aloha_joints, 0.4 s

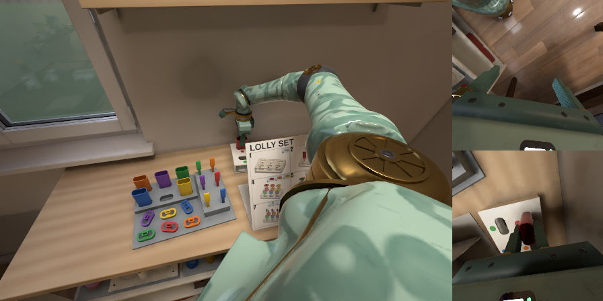R joints 94 73 -122 64 -94 73 -76, 412 -615 896, -1 1 -100, 67 -74 -1, 24. L joints 10 71 -38 105 83 -78 51, 323 430 799, 0 0 -100, 0 100 0, 110. Torso joints 373. Base. Head -54 43. Camera 102 -68 1416, 43 -60 -68, -81 -58 0
[0.172, 1.243, -0.656, 1.837, 1.444, -1.356, 0.886, 1.00, 1.648, 1.266, -2.122, 1.109, -1.646, 1.271, -1.324, 0.22, 0.373, 0.000, 0.000, 0.000, -0.946, 0.746]

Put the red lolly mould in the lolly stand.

[0.173, 1.242, -0.656, 1.836, 1.445, -1.357, 0.886, 1.00, 1.599, 1.247, -2.113, 1.085, -1.612, 1.226, -1.319, 0.00, 0.373, 0.000, 0.000, 0.000, -0.945, 0.746]
